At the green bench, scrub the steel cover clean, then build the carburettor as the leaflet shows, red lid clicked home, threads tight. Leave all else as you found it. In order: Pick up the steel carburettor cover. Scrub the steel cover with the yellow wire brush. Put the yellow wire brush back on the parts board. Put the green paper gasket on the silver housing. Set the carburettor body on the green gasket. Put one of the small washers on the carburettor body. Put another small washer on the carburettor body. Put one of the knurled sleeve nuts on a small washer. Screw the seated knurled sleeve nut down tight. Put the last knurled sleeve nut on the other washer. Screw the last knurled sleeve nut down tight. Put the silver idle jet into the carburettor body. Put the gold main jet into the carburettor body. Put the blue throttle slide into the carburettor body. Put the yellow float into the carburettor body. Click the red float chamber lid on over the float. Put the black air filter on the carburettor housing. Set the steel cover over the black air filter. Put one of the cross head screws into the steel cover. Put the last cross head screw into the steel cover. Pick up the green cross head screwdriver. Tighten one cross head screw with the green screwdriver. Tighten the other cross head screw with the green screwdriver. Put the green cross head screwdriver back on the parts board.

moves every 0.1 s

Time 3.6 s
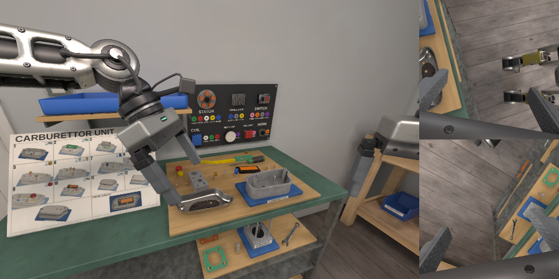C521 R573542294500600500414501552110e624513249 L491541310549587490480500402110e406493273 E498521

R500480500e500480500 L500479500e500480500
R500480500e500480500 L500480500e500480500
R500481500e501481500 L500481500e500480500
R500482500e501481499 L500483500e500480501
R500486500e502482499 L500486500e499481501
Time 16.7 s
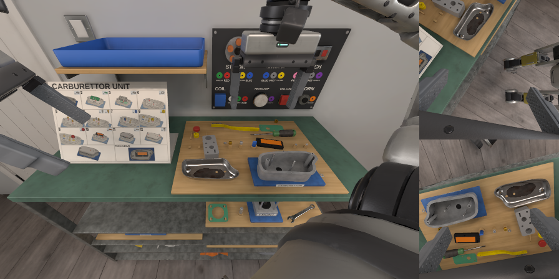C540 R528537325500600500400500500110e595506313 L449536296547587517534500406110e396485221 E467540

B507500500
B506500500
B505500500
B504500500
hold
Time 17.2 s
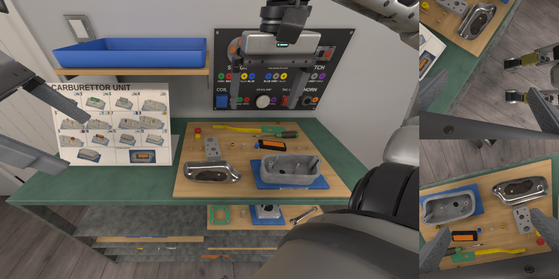C540 R528537325500600500400500500110e595506313 L449536296547587517534500406110e396485220 E467540

hold
hold
B501500500
hold
B502500500
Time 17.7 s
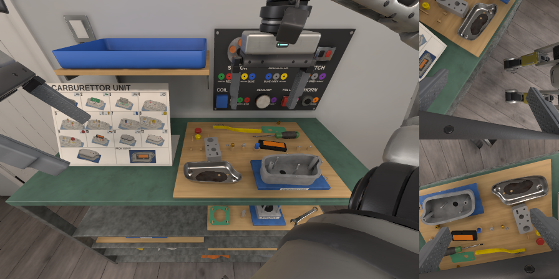C540 R528537325500600500400500500110e595506313 L449536296547587517534500406110e396485220 E467540

B503500501
B504500501
B504500500
B504500499
B504500500
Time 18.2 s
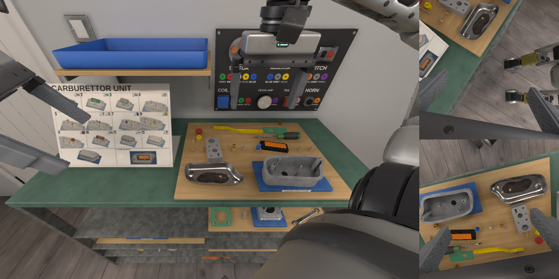C540 R528537325500600500400500500110e595506313 L449536296547587517534500406110e396485220 E467540

B505500500
B505500500
B505500500
B505500500
B505500500
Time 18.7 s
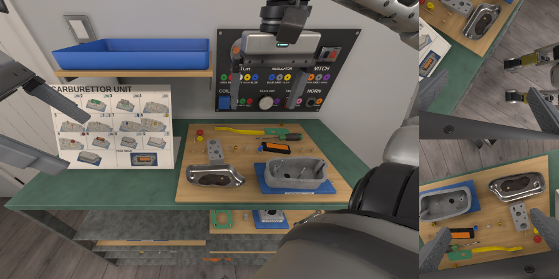C540 R528537325500600500400500500110e595506313 L449536296547587517534500406110e396485220 E467540

B505500500
B506500500
B506500500
B505500500
B505500501
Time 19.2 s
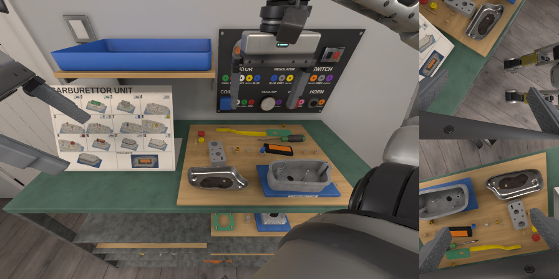C540 R528537325500600500400500500110e595506312 L449536296547587517534500406110e396485220 E467540

B505500500
B505500500
B504500500
B504500500
hold
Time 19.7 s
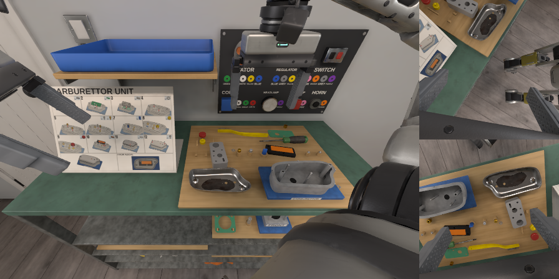C540 R528537325500600500400500500110e595506313 L449536296547587517534500406110e396485220 E467540

B503500500
hold
B502500500
hold
B501500500
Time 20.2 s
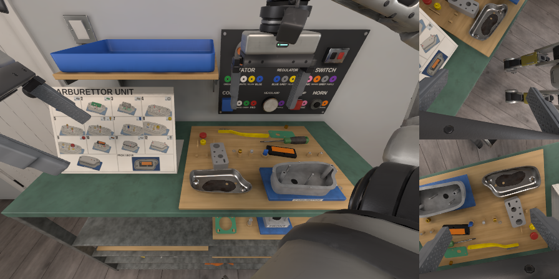C540 R528537325500600500400500500110e595506312 L449536296547587517534500406110e396485220 E467540

hold
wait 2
R499502500500501500500
R495511500502508500500
R489522500504518499500
R481536500506529499500
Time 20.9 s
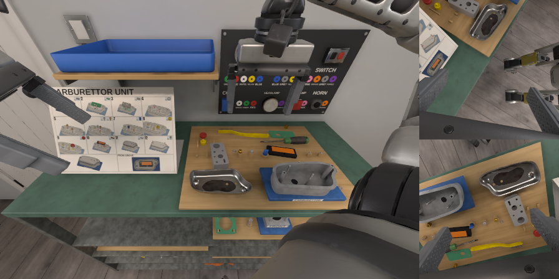C540 R526542325501600503401501512110e594506313 L449536296547587517534500406110e396485220 E467540

R475548500508538498500
R473555500509543496500
R473557499509545495500e452485525
R473557498508546494500e441495530
R473557497506546493500
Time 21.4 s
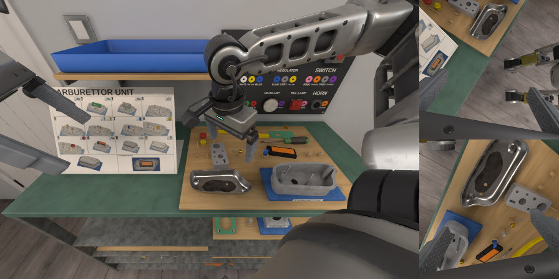C540 R513570324516598512437501578110e574501324 L449536296547587517534500406110e396485220 E467540

R473556496505545492500
R475552496504541492500e437518519
R480540496502532494500e457526514
R487526497501522496500e475522509
R493513499501512498500
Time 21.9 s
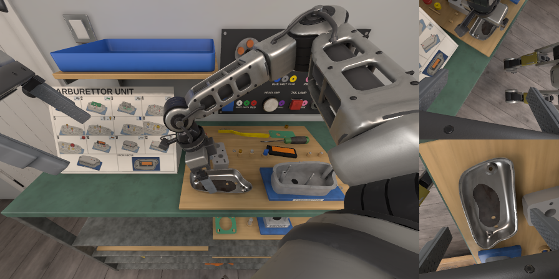C540 R502593322534594501497500600110e547509334 L449536296547587517534500406110e396485220 E467540

R497506500
R499502500500501500500
hold
hold
R497506501
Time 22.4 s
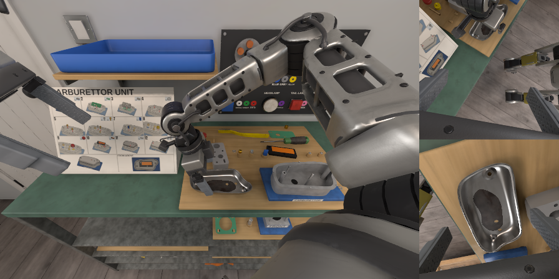C540 R501595322534594500502500600110e545510334 L449536296547587517534500406110e396485220 E467540

R495513503500501501500
R494518503
R496518503500501500500
R498516502
R499513500
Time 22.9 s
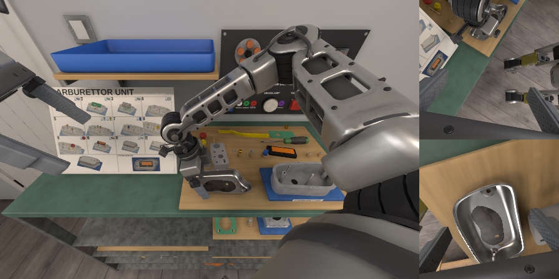C540 R499603324534594499503500600110e542515335 L449536296547587517534500406110e396485220 E467540

hold
R500502500
hold
hold
R500500500499500500460
R500500500499500500460
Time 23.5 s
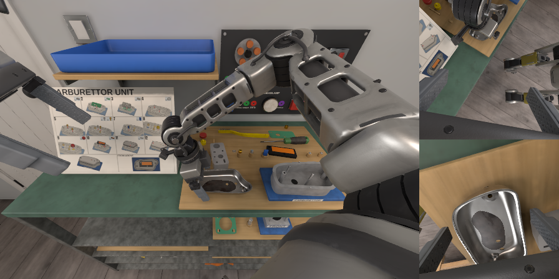C540 R498604323534594498503501600110e541516335 L449536296547587517534500406110e396485220 E467540

R500500500500500500460
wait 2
R500500500500500500460
R500500500500500500490
R500500500500500500490
R500495500500501500490
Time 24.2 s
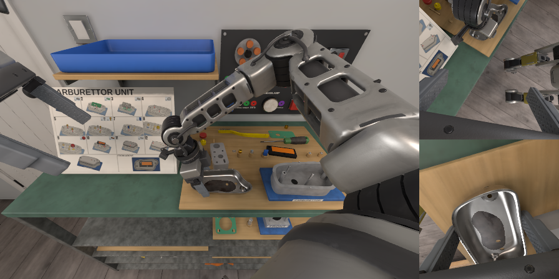C540 R498604323534594499503500600083e541516335 L449536296547587517534500406110e396485220 E467540

R500487500500502500500
R499483499500512500500
R498486497500529499500e507494499
R497491497500543499500e509496499
R496493496500549500500
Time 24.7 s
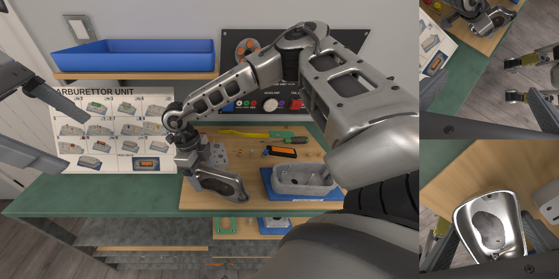C540 R498598322531594486540500592083e545513335 L449536296547587517534500406110e396485220 E467540

R495494496500551500500
R495494496500551499500
R494495497500551499500 L503504501500499500500
R494495498500551499500e530505498 L508512503500497499500
R494494499500551500500 L515522506501494499500
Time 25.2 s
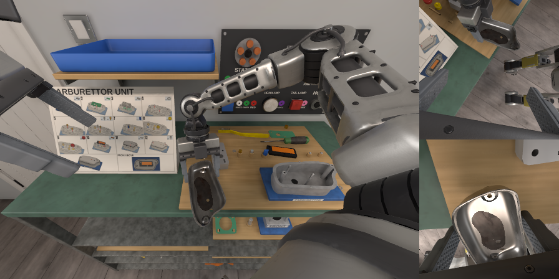C540 R495595321504594466599500512083e557515334 L452539297547586519537500407110e396485221 E467540

R494495499499551500500 L522532510501490499500
R494495500499549499500e529505494 L527539512501488498500
R495495501499547499500 L529543513502487497500
R495495502500540500500 L530544513502487498500e523491528
R496496501500528500500e515504495 L531544512502487498500e533488533
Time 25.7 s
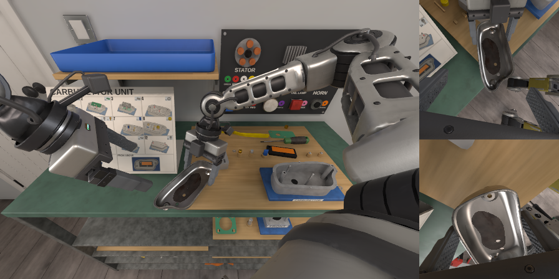C540 R492593321478594474577500436083e571516331 L466561303544584531556501417110e403483232 E467540

R498498500499517500500e510508498 L530543512502487498500e540488536
R500499500499509500500 L528541512501488498500e546491536
L523534510501490498500
L517525508501492499500
L510514504501495499500
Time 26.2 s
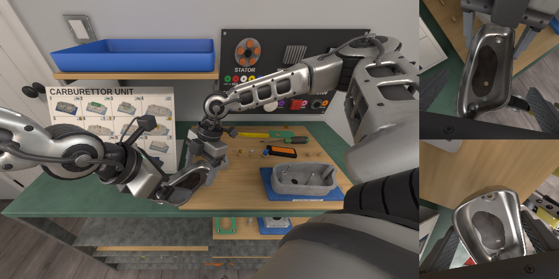C540 R491592321475594476569500427083e573518330 L479579308540582540570500429110e425479249 E467540

L504506502
hold
hold
R500500500
L502504502
L505511506
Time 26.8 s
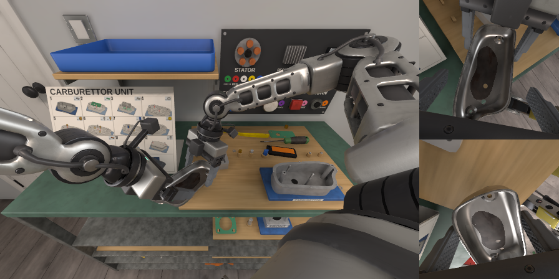C540 R491592321475594476569500428083e573518330 L479579309540582541571500430110e428480251 E467540

L509519510501500500500
L512524512
L512524512
L510520510
L507513506
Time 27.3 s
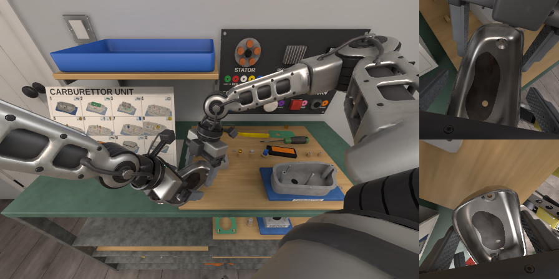C540 R491592321475594476569500428083e573518330 L484590314540582541571500430110e435487260 E467540

L503506503
L500501501
R500499500500501500500
hold
hold
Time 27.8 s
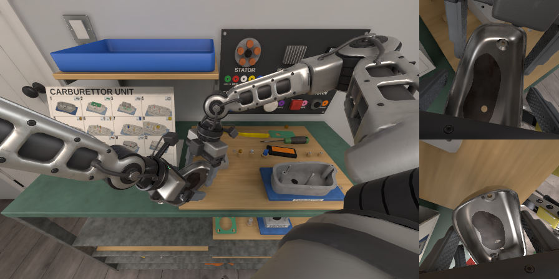C540 R491592321475594476568500427083e573518330 L485592315540582541571500430110e436488261 E467540

R500500500
L500500500500500500460
L500500500500500500460
L500500500500500500460
L501500499500500500490
L501500499500500500490
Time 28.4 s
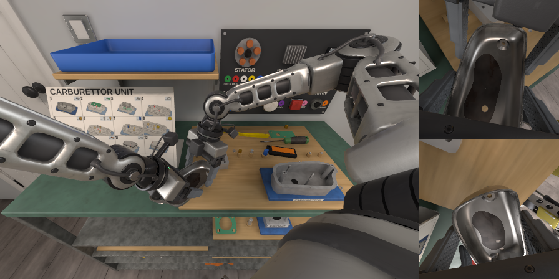C540 R491592321475594476569500427083e573518330 L485592315540582541571501430089e437488261 E467540

L500500500500500500490
L500500500
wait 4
R500500500500500500527
hold
R500500500
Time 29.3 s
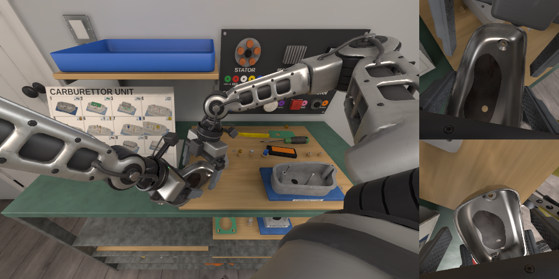C540 R491592321475594476569500427110e573518330 L485593315540582541571500430089e437488261 E467540

L500499500
R501495501
R504487503
R506479505
R507474506
R506478506
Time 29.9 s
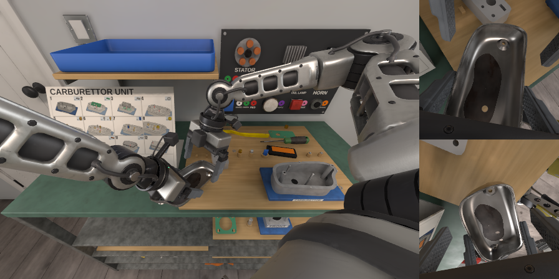C540 R493584323475594476569500427110e577516328 L486593315540582541571500430089e437488261 E467540

R503489503
hold
Le493503500
hold
R500500500
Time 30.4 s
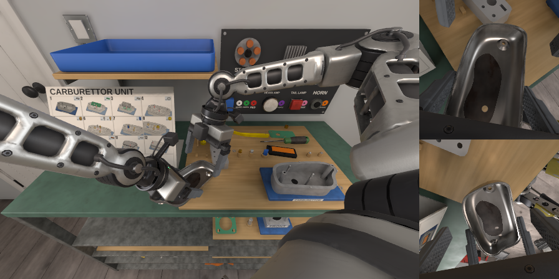C540 R494581324475594476569500427110e578516328 L485592315540582541571501430089e435489261 E467540

hold
Le495503501
hold
hold
hold
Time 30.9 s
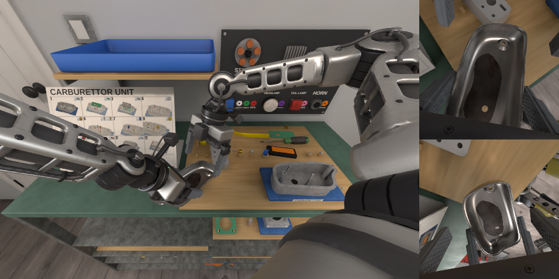C540 R494582324475594476569500427110e578516328 L486593315540582541571500430089e434490262 E467540

Le494503500
hold
hold
Le492504500
hold
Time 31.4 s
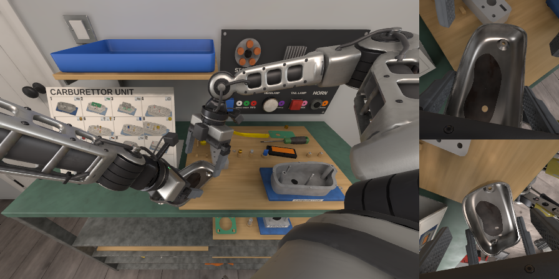C540 R494582324475594476569500427110e578516328 L485593315540582541571501430089e431491262 E467540

Le490506500
Le487508500
L500499500e482511499
Le477516499
Le471525499
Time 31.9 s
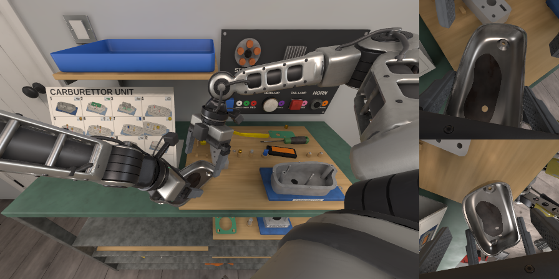C540 R494582324475594476569500427110e578516328 L485593315540582541571501430089e424496262 E467540

R506496506502497503500 L497499501503501501500e471525497
R517489516506492509500 L492496503507502504500e479517496
R529492526510481510500 L488493506513503509500e482511494
R538504531513466505500 L484491509519504514500e482515494
R541515535514456498500 L481491510524505517500e482519495
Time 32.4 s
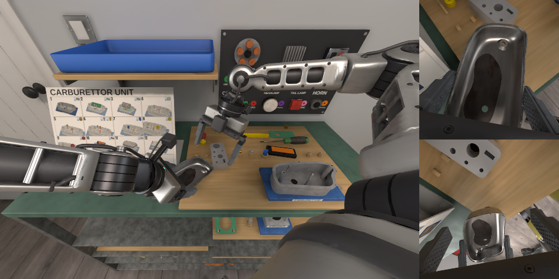C540 R505580334471594481585516450110e589520322 L480590318532578554567522429089e411506259 E467540

R541518538513451493500 L480490511526505518500
R541518540512450492500 L482490511527505518500
R539518543512449493500 L482491510528506519500
R538517545511449495500e494500504 L483490509528506519500
R537516546510449496500 L485490508527506519500
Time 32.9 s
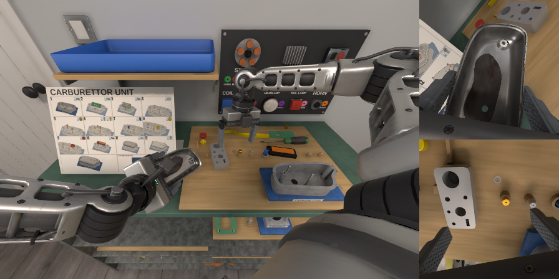C540 R526589355497599488592508539110e588522323 L471586323517551584544573447089e406516258 E467540

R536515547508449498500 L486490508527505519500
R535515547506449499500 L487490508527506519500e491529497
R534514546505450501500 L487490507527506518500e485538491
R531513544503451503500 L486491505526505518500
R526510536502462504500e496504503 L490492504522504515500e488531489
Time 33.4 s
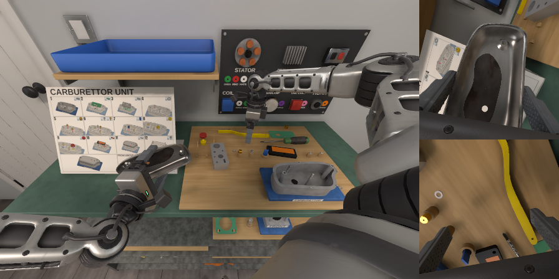C540 R545597379502600498525501597110e587525325 L463581327515511598510599487089e402529257 E467540

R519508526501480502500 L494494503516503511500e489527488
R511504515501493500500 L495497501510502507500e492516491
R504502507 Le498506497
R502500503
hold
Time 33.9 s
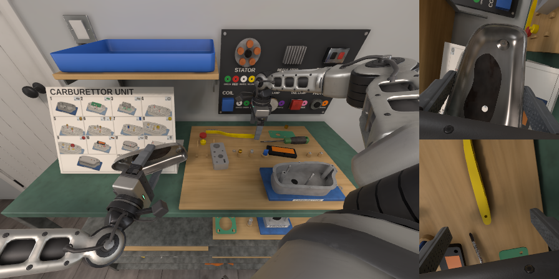C540 R550599387500600500507500600110e584525326 L461579327518497598499600503089e398537253 E467540

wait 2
L500499500
hold
R499500500
R492500499
R482500499500500501500
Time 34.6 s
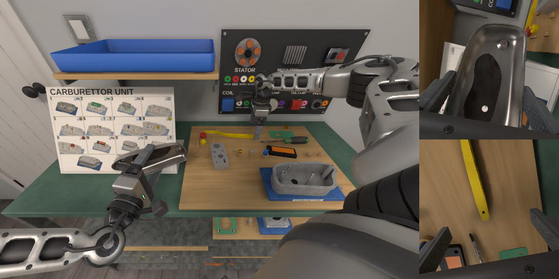C540 R549599387500600500508500600110e584525326 L461579327518497598499600503089e398537253 E467540

R472500499
R467500498
R471500498
R480500499
R490500500
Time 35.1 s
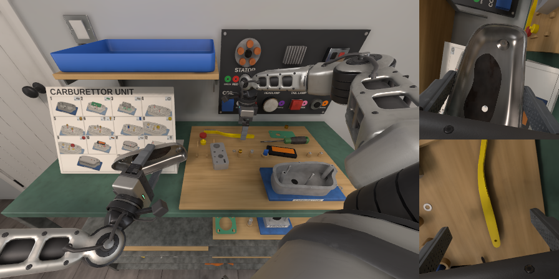C540 R535599386500600500507500600110e577525330 L461579327518497598499600503089e398537253 E467540

R495500500
hold
hold
hold
R500500499500500500460
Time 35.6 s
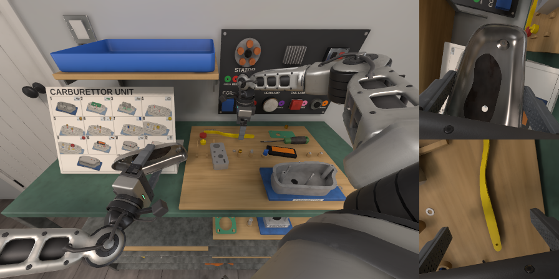C540 R534599386500600500507500600110e576525330 L461579327518497598499600503089e398537253 E467540

R500500499500500500460
R500499500500500500460
R501499500500500500464
R500500500
hold
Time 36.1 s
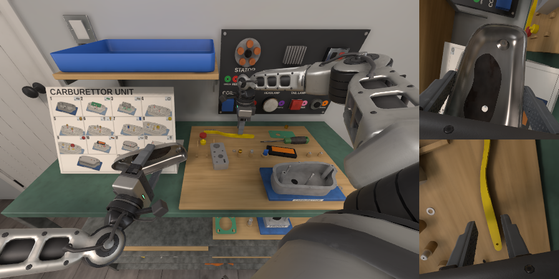C540 R534599386500600500507500600034e576525330 L461579327518497598499600503089e398537253 E467540

R499505501500499500500
R498514501
R498520501
R499520501
R500514500
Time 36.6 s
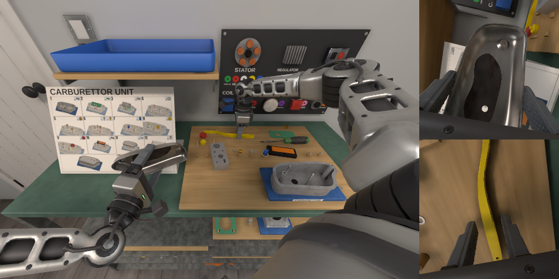C540 R533607387500600500507500600034e574528331 L461579327518497598499600503089e398537253 E467540

hold
R500501500
R500500500
hold
R500500500500500500466
hold
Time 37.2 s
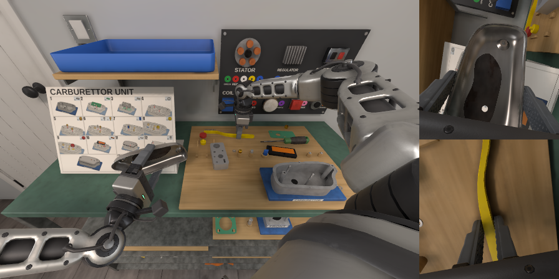C540 R533607387500600500507500600013e573528332 L461579327518497598499600503089e398537253 E467540

hold
hold
R500494498
R500484495500499500500
R499477484501497500500
R499476467501493500500e527487486
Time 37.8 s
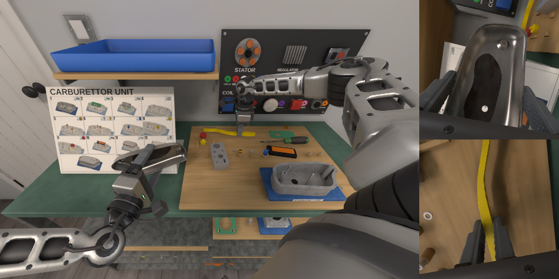C540 R533603385500600500505500600013e577526330 L461579327518497598499600503089e398537253 E467540

R499476452500490500500
R498475444500488500500
R498474441500488500500
R498474441500488500500
R498474441500487500500
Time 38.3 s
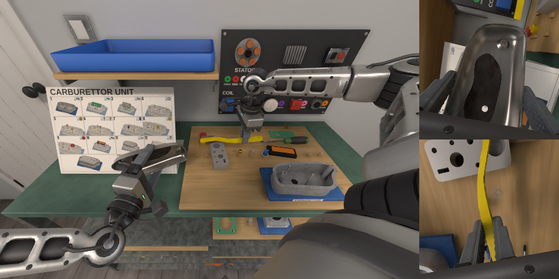C540 R532589355499600502484498599013e595524318 L461579327518497598499600503089e398537253 E467540

R498474441500487500500
R486479448500490501500
R465488460500494500500e483484515
R449496471e461473531
R443499479e449472534
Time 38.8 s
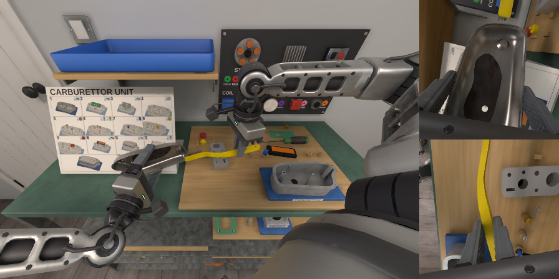C540 R520580332499600504469496595013e591520320 L461579327518497598499600503089e398537253 E467540

R449500489499500501500e451479527
R461499503
R472499512
R481499513
R488500510
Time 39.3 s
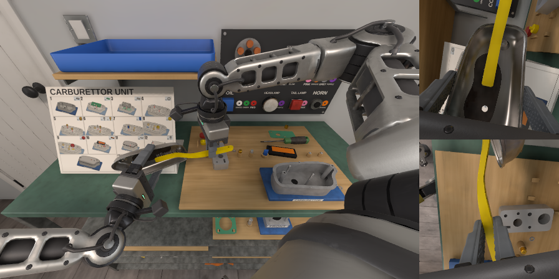C540 R501580332499600503469497595013e573513330 L461579327518497598499600503089e398537253 E467540

R494500506
hold
R499499501
hold
hold
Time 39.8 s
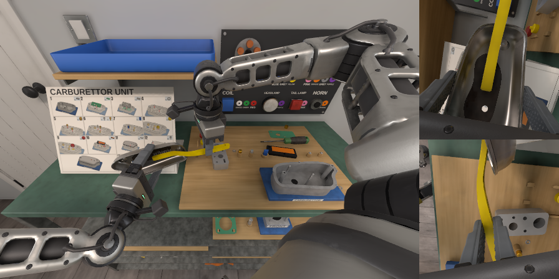C540 R499580334498600503469497595013e571513330 L461579327518497598499600503089e398537253 E467540

hold
R484503497500500500500
R468506492500499500500
R459505485
R465502483501503501500e463493505
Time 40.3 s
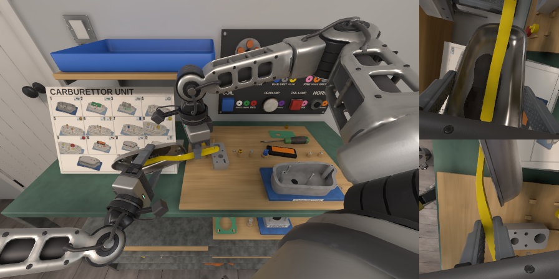C540 R491581331499600502467498594013e560512333 L461579327518497598499600503089e398537253 E467540

R493500496501502501500e493495500
R523499514500499501500
R540499523499498501500
R537500520500499500500
R508500504
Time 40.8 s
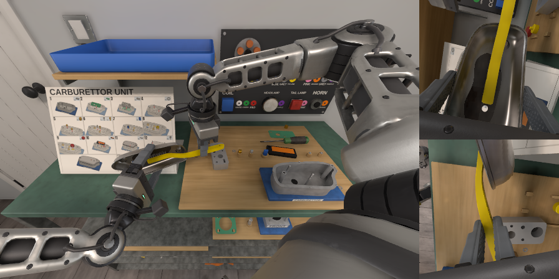C540 R497581335498600502466497594013e569514331 L461579327518497598499600503089e398537253 E467540

R477500488501502499500
R460500479501503500500
R464500480500504500500e461490505
R493500496499502500500
R523499513500499501500
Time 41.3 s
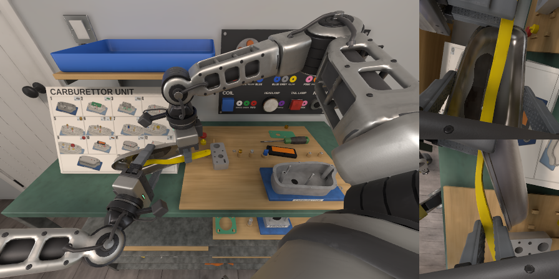C540 R485581329499600503468497595013e556511334 L462579327518497598499600503089e398537253 E467540

R540500522500498501500
R537500520500498500500
R508500504500500499500
R477500488501502500500
R460500479501503500500e458490508
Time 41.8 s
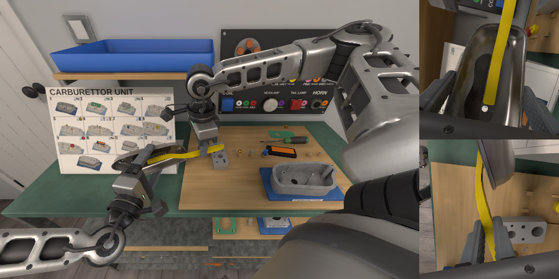C540 R493581333498600503467497594013e565513332 L461579327518497598499600503089e398537253 E467540

R464500480500503500500e460490505
R493499496499501500500
R523499513499499501500
R540500522500498501500
R536500519
